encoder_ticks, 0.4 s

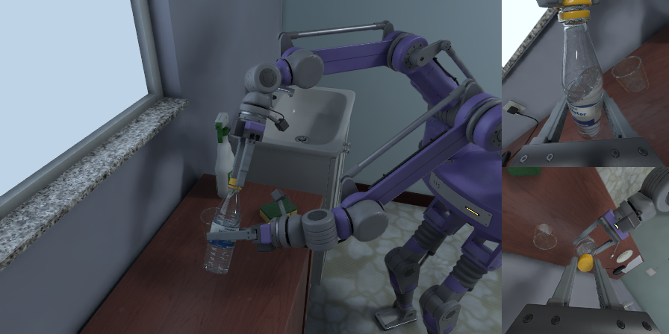R joints -4 44 81 24 57 -3, 740 -41 230, 42 38 -82, -5 92 40, 30. L joints -4 55 118 72 31 65, 806 3 119, 80 -54 -26, -58 -58 -57, 55. Torso joints 299. Camera 939 615 728, -28 -78 -56, -94 35 -2
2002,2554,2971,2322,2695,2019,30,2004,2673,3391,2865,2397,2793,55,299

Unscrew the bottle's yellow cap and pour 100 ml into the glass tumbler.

2003,2558,2965,2325,2701,1471,0,2016,2681,3357,2838,2461,2791,49,299
